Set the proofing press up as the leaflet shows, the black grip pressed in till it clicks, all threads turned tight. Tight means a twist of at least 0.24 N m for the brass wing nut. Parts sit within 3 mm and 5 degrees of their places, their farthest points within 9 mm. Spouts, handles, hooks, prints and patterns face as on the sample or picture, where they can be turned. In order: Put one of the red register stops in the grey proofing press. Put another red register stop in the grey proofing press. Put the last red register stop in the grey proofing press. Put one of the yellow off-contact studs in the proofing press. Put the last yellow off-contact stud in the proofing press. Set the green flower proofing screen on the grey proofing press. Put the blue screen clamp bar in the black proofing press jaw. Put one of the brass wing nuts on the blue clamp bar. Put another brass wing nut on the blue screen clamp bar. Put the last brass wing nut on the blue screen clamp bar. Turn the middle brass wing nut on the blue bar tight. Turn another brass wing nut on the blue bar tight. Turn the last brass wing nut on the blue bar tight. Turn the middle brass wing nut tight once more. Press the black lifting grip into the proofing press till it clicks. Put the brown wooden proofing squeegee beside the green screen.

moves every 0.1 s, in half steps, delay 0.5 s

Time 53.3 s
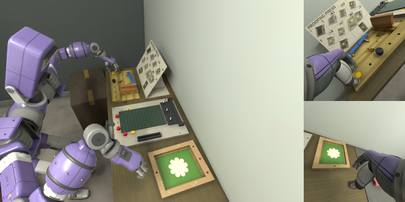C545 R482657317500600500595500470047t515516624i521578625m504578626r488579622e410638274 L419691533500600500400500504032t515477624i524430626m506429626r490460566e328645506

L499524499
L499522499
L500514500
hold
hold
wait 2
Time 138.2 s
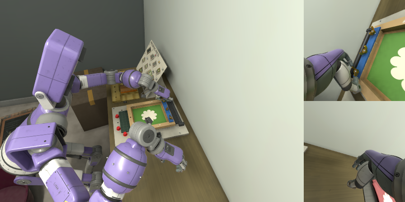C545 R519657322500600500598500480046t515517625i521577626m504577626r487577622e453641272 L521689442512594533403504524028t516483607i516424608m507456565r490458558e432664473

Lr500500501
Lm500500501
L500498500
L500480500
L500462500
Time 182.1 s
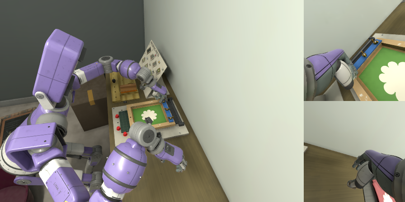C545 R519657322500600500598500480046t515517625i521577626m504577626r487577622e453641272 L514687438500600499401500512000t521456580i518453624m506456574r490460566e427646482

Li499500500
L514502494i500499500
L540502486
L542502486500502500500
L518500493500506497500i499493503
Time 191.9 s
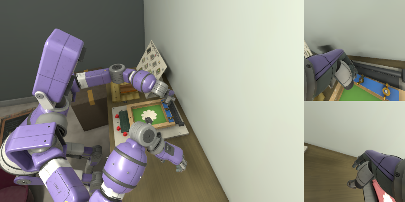C545 R519656322500600500598500480046t515517625i521577626m504577626r487577622e453640272 L527682426500600499455499411000t521456580i517452625m506456574r490460566e452638445

hold
L500508500
L499518501503500500500
L499524501
L499524499
L499516490
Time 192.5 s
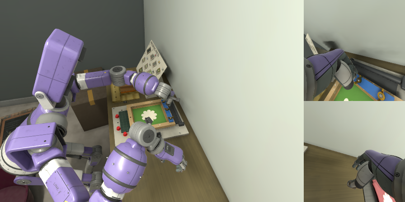C545 R519657322500600500598500480046t515517625i521577626m504577626r487577622e453640272 L528682425500600499463499407000t521456580i517452625m506456574r490460566e453638441

L499506482
L497500477
L499498479
L499500479
L497500477i500506498
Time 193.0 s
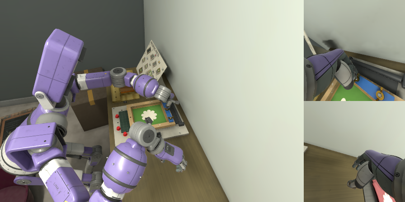C545 R519657322500600500598500480046t515517625i521577626m504577626r487577622e453640272 L527687424500600501463501407000t521456580i517451625m506456574r490460566e453641441

L497502477
L497502475
L496502473i502512497
L494502472i502514496
L494502472i503517495
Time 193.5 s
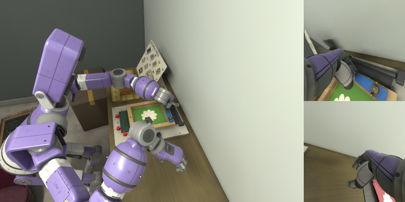C545 R519656322500600500598500481046t515517625i521577626m504577626r487577622e453640272 L527687421500600501463501407000t521456580i516443627m506456574r490460566e454641438

L494502472i503522494
L494502475i504527493
L496502476i505530492
Li505533491
Li506533490
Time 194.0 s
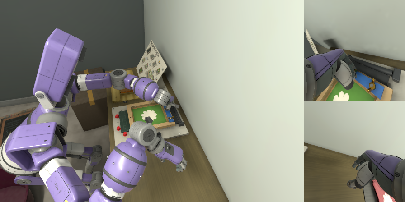C545 R519657322500600500598500481046t515517625i521577626m504577626r487577622e453640272 L526686419500600502464502407000t521456580i514434628m506456574r490460566e454641436

Li501533489
L497500489i498512495
Li499497502
Li499495502
Li499496501
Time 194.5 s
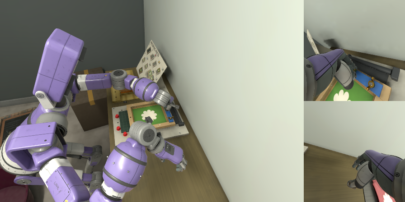C545 R519657322500600500598500480046t515517625i521577626m504577626r487577622e453640272 L526687416500600501463501407000t521456580i521452625m506456574r490460566e454641435

Li499495502
L499500501i499495502
hold
hold
L511502531
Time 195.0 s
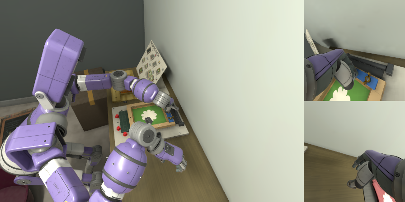C545 R519657322500600500598500480046t515517625i521577626m504577626r487577622e453640272 L526687415500600501462501407000t521457581i518457623m506456574r490460566e454641435

L520502557
L513502541
L501498510500500500500i499495502
L496500496500502500500i498488505
L494500491i498488504
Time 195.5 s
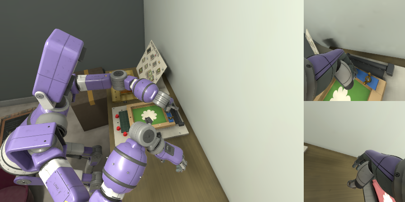C545 R519657322500600500598500480046t515517625i521577626m504577626r487577622e453640272 L526687417500600501462501407000t521456580i517452625m506456574r490460566e454641436

L493500490500502500500i498489504e499494501
L493502490500504500500i499493502
L494500489i499493502
L494502489500504500500i499496501
L496498487i500499500
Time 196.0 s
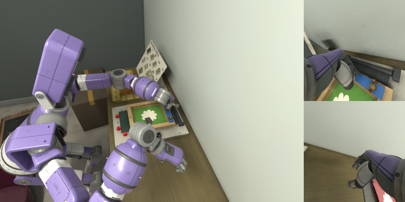C545 R519657322500600500598500480046t515517625i521577626m504577626r487577622e453640272 L527687419500600500461500408000t521457580i518456623m506456574r490460566e454642438

L496500490500504500500i500501500
L496500490
L496500493500504500500
L496498493
L497500494500502500500
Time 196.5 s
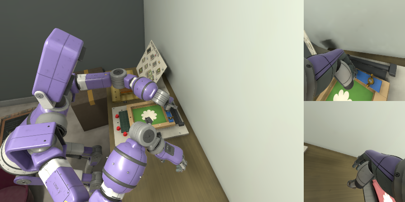C545 R519657322500600500598500480046t515517625i521577626m504577626r487577622e453640272 L525687417500600500458500409000t521456580i517452625m506456574r490460566e454641438

L499500499500502500500
L500500500
hold
L499500499
hold
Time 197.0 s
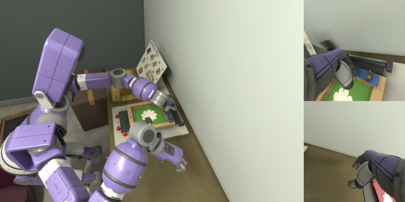C545 R519657322500600500598500480046t515517625i521577626m504577626r487577622e453640272 L524687415500600500456500410000t521456580i517452625m506456574r490460566e454641439

hold
hold
L500482500
L503468506
L511468525
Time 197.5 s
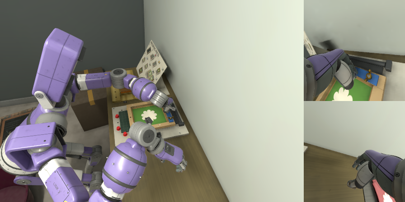C545 R519657322500600500598500480046t515517625i521577626m504577626r487577622e453640272 L524687414500600500455500411000t521456580i517452625m506456574r490460566e453641439

L520484545
L521504544
L514518531
L507528516
L501530504
L496520490
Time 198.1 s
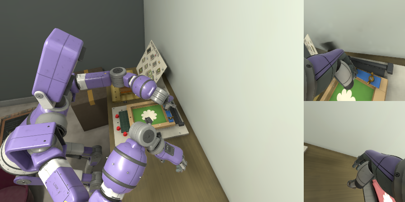C545 R519657322500600500598500480046t515517625i521577626m504577626r487577622e453640272 L526681419500600500455500411000t521456580i517452625m506456574r490460566e453639440

L493506482
L492500480e503494494
L492500480
L492500480i501504499
L492502480i501509497
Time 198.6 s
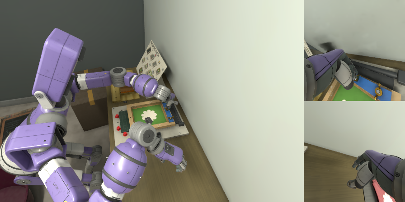C545 R519657322500600500598500480046t515517625i521577626m504577626r487577622e453640272 L528687423500600500455500411000t521456580i517452625m506456574r490460566e453642442

L492502480i502512496
L492502477i502516496
L492502477i503519495
L490502476i503522494
L490504476i504525493
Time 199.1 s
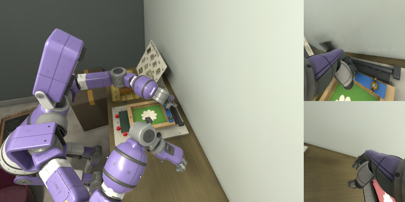C545 R519657322500600500598500481046t515517625i521577626m504577626r487577622e453640272 L527686420501600501456501410000t521456580i516441627m506456574r490460566e453641441

L489504475i504528492
L489504475i505530491
L487504473i505532490
Li506534489
Li505536488
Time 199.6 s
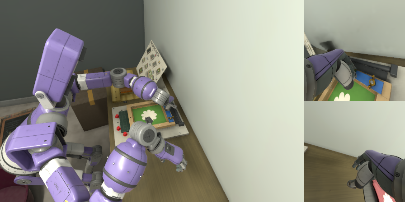C545 R519657322500600500598500481046t515517625i521577626m504577626r487577622e453640272 L526686418501600501456501410000t521456580i514435628m506456574r490460566e453641440

hold
Li506538487
Li507539487
L487504473
hold
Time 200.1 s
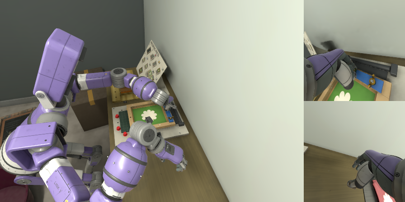C545 R519657322500600500598500481046t515517625i521577626m504577626r487577622e453640272 L526686418501600501457502410000t521456580i516434628m506456574r490460566e453641440

Li507540486
hold
Li507541485
L489504477i507541485
L499504496
L507504516i507541484
L510500521
L508494514i507530485
L501484496i506525486
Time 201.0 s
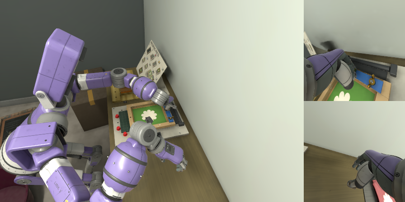C545 R519657322500600500598500480046t515517625i521577626m504577626r487577622e453640272 L526686418501600501456502410000t521456580i515434628m506456574r490460566e453641440

L492476477
L485468459i505519489
L479466450i504515491
L480466455i502510494
L489478477i498491504
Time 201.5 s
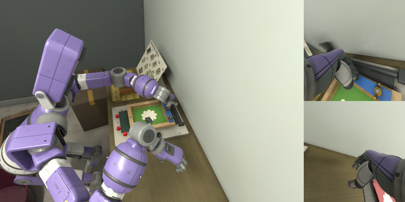C545 R519657322500600500598500480046t515517625i521577626m504577626r487577622e453640272 L528686424500600501456501410000t521456580i518458622m506456574r490460566e453641442

L496490490i497487506
Li498488506
Li499493503
L500500500
hold
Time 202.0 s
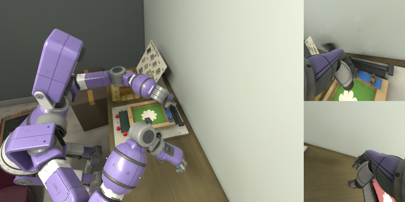C545 R519656322500600500598500480046t515517625i521577626m504577626r487577622e453640272 L524679415500600500455500411000t521457581i520465619m506456574r490460566e454638439

Lt500499508i499490503m500500504
Lt498508529i500471505m499495522
Lt496532542i501459503m499478541
Lt495551534i504457498m500446544
Lt496546516i505472497m501448528
Lt498529501i505479496m501465511
Lt499512498i504487497m501482501
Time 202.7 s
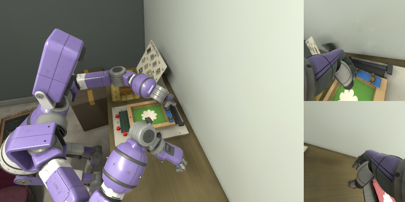C545 R519657322500600500598500480046t515517625i521577626m504577626r487577622e453640272 L524678415500600500455500411000t521456585i517448626m506457577r490460566e454637439

Li502493498
Lm500494499
Lm500498499
hold
L496500504500502500500t500492501i500503501m500504499e497492511
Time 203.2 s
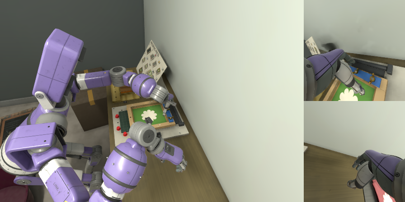C545 R519657322500600500598500480046t515517625i521577626m504577626r487577622e453640272 L524678415500600500455500411096t515510624i523397625m506399627r490460566e454637439

L482498518500506500500t500486501i500509501m500509500e491490537
L463494537500514500500t500485501i500511501m500512500e480482571
L440492556500520500500t500487500i500512500m500513500e463482605
L425492569500526500500t500487500i500511500m500512500e449486619
L421492573499528501500t500486500i500511500m500512500
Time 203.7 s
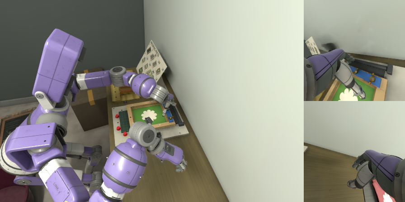C545 R519657322500600500598500480046t515517625i521577626m504577626r487577622e453641272 L524678415500600500455500411096t515511623i524395624m506395625r490460566e453637439

L421490576500528503500t500492500i500511500m500512500
L418492579500528503500t500495500i500511500m500512500
L421490576500528503500t500497500i500505500m500505500
L421492576500530503500i500505500m500504500e398498587
L421490576500530500500t500497500m500502500
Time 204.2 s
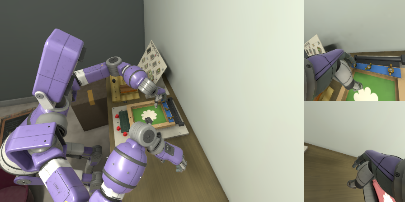C545 R519656322500600500598500481046t515517625i521577626m504577626r487577622e453640272 L506676431501600500437501423056t515486624i524415626m506415625r490460566e442634465

L419490575500528500500t500497499i500504499m500504499
L416492578499528501500t500501500i500501500m500501500
L421492576500528503500t500501500
L419492578500528503500t500500501
L421496576500528500500t500499500
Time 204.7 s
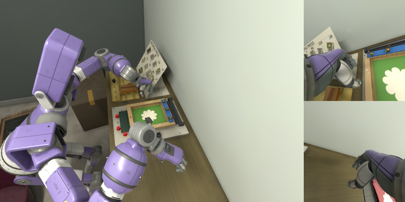C545 R519656322500600500598500480046t515517625i521577626m504577626r487577622e453640272 L488674449501600501420501440042t515482624i524424626m506425625r490460566e417634489

L419504578500530500500t500499500
L418512579500530500500
L419518575499528501500
L419524575499528501500e378512471
L422528572501530501500e395512466
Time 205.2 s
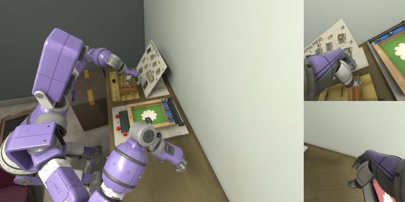C545 R519657322500600500598500480046t515517625i521577626m504577626r487577622e453640272 L466672468500600500407500462040t515481624i524425626m506426625r490460566e381637500

L422532572501530501500e410510463
L422534572501528501500e421510463
L425536569500528500500e442512467
L435534559500526500500
L455536542501518501500
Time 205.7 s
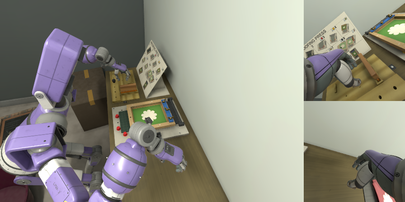C545 R519657322500600500598500480046t515517625i521577626m504577626r487577622e453641272 L445677487500600500401500488040t515481624i524425626m506426625r490460566e347640494

L476530524501510501500
L490518510
hold
hold
L501512499
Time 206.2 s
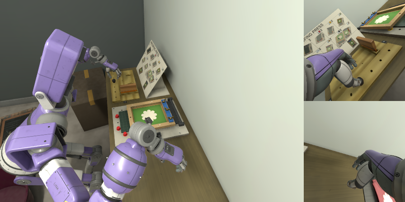C545 R519657322500600500598500480046t515517625i521577626m504577626r487577622e453641272 L427686503501600500400501510040t515481624i524425626m506426625r490460566e333642486

L501524499
L500530500
L500524500
L500514500
L500506500
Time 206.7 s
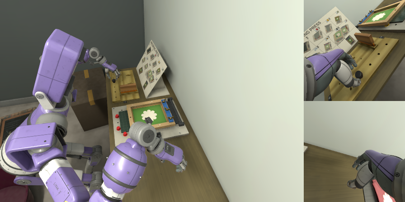C545 R519657322500600500598500480046t515517625i521577626m504577626r487577622e453641272 L426690504500600500401500512040t515481624i524425626m506426625r490460566e332642486

hold
hold
Lt500498500i500504500m500503500
Lt500495500i500506500m500505500
Li500506500
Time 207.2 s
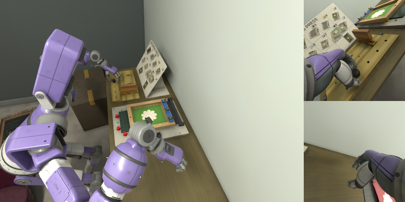C545 R519657322500600500598500480046t515517625i521577626m504577626r487577622e453641272 L426694504500600500401500512040t515481624i524425626m506426625r490460566e332642486

Lt500496500i500506500m500505500
Lt500496500i500506500m500505500
Lt500496500i500506500m500505500
Lt500496500i500506500m500505500
Lt500496500i500506500m500505500
Lt500501500i500501499m500505500
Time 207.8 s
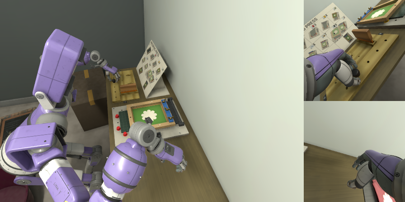C545 R519657322500600500598500480046t515517625i521577626m504577626r487577622e453641272 L426694504500600500401500512031t515476624i524431626m506430625r490460566e332642486

Lt500495499i499504498m500502499
Lt501486496i499508497m500504497r500499498
Lt501482495i499509498m500505497r500500497
Lt501484496r500500497
Lt502485496m500507498r500500497
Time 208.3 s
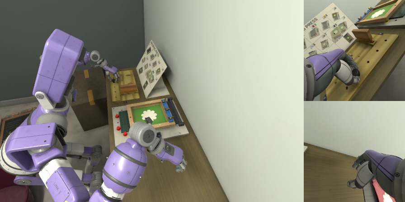C545 R519657322500600500598500480046t515517625i521577626m504577626r487577622e453641272 L426694504500600500401500512021t515473625i524438626m506437626r490460566e332642486

Lt502485496i498509497m500507497r500500497
Li498510497r500500497
Lt502484496m499508497r500500497
L500496500t503483495r500499497
L500480497
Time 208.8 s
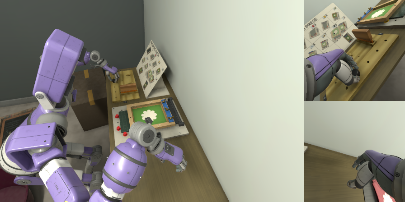C545 R519657322500600500598500480046t515517625i521577626m504577626r487577622e453641272 L426694504500600500401500512019t515471624i525438626m506437625r490460563e332642486

L501464490t503482495r500499498e499504499
L506454466500506500500i498511496r500499498
L511452441500512500500t502481494
L514454421500518500500i497511496m500508496r500499499
L516458411500520500500t503480493i497511496m500509496
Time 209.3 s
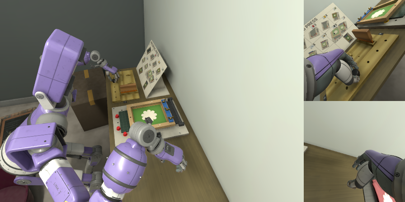C545 R519657322500600500598500480046t515517625i521577626m504577626r487577622e453641272 L426694504500600500401500512018t515471624i525439626m506438625r490459558e332642486

L519460405499520501500t503479493i497512496e517502514
L520464404499518501500e527502518
L526470404500520500500e541498524
L530478403500520500500e554494528
L538484403499520499500e569494533
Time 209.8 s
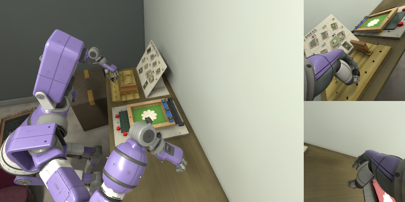C545 R519657322500600500598500480046t515517625i521577626m504577626r487577622e454641272 L428682491500600501402500521018t515471624i524439626m506438625r490458556e333641487

L544494405497520500500
L550502405497520500500
L550508408500520500500
L551510410500520500500
L551512410499520499500
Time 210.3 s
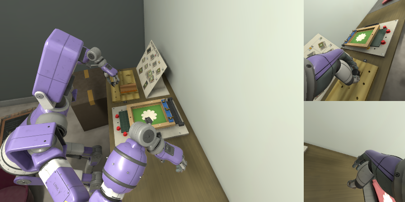C545 R519657322500600500598500480046t515517625i521577626m504577626r487577622e453640272 L435674466500600501407499538018t515471624i524439626m506438625r490457556e345641493

L554512410499520499500
L553512408499520499500
L551510410500518500500e623496482
L550510411500518500500e616490472
L548510418499518499500
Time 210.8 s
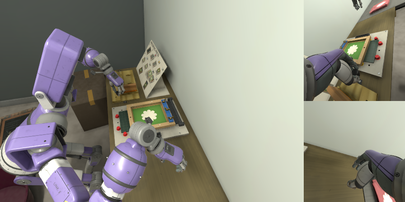C545 R519657322500600500598500480046t515517625i521577626m504577626r487577622e453640272 L448675441499600501416499554018t515471624i524439626m506438625r490457556e374638500

L543514427499516499500
L528522449500510500500
L517522472499506499500
L506516492
hold
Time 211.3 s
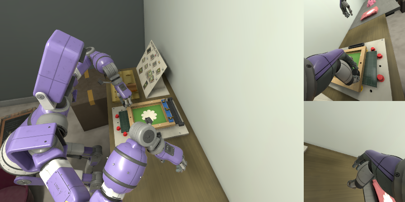C545 R519656322500600500598500480046t515517625i521577626m504577626r487577622e453640272 L462678418500600501427499568018t515471624i524439626m506438625r490457556e405637495

L500500500
hold
L500500500
L500504500
L500508500
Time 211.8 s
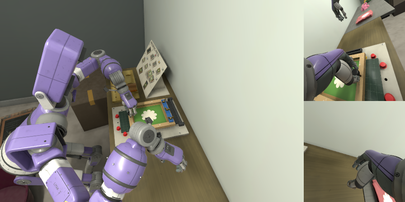C545 R519657322500600500598500480046t515517625i521577626m504577626r487577622e453640272 L467683409500600500432500573018t515471624i524439626m506438625r490457556e414640491

L500510500
L500510500
hold
hold
hold
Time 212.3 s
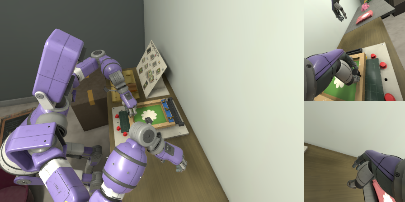C545 R519657322500600500598500480046t515517625i521577626m504577626r487577622e453640272 L468683409500600500432500573018t515471624i524439626m506438625r490457556e414640491

L500508500t504469487i497517493m500513494
L500516500t506461482i496522491m499517492
L500518500t506461481m499518491
L500516500t506460481i497523490m499519491
L500520500t505460481i499524490
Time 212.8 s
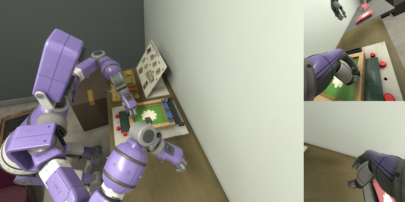C545 R519657322500600500598500480046t515517625i521577626m504577626r487577622e453640272 L468685409500600500431500573018t515471624i524439626m506438625r490457556e414641491

L500526500
L500530500501500501500
L500534500i491514494
L500534500
hold
